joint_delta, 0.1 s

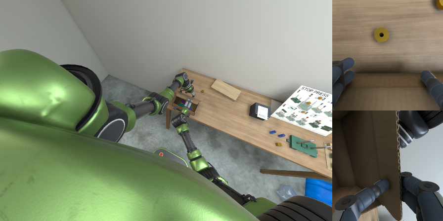R joints -49 2 86 -40 -60 60, 562 79 179, 100 1 -4, 4 0 100, 0, tips 0 -6 144, 12 9 147, -12 8 147. L joints -1 35 42 42 -72 70, 700 138 59, 24 1 -97, -9 -100 -3, 104, tips 0 61 146, 12 -60 146, -12 -60 147. Torso joints 735. Base. Camera 87 30 919, 38 21 -90, 48 -88 0

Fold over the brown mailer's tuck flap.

R488503403316601671501t500516492i500481490m500476486 L500502497500500498501t500500500i500500500m500500500 B500500500
